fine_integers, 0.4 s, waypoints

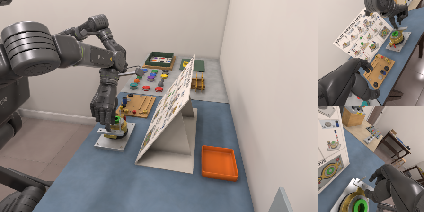R 470 -78 94, 0 -3 -100, -14 -99 3, 15, tips 15 26 124, 15 67 126, 7 44 73, -10 40 66, -21 39 59. L 434 274 162, 0 0 -100, -81 58 0, 61, tips 15 -9 124, 24 -85 126, 6 -85 125, -10 -40 66, -21 -40 59. Base. Camera 619 -703 533, 2 87 -50, 100 -1 3
47012,-7782,9377,31069,-2114,-2,1455,1529,2633,12428,1504,6745,12559,667,4431,7264,-1014,4038,6591,-2142,3863,5930,43418,27444,16150,-14374,27908,10,6090,1545,-903,12439,2430,-8509,12558,624,-8477,12535,-970,-3993,6621,-2094,-3951,5924,0,0,0

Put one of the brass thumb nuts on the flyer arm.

47110,-7123,11987,31109,-689,109,1821,1529,2333,12428,1505,6943,12559,567,4331,7364,-1017,4053,6584,-2108,3868,5950,43420,27439,16146,-14373,27905,20,6091,1539,-930,12439,2426,-8540,12551,626,-8484,12532,-972,-4010,6561,-2160,-3954,5860,-2,-1,0
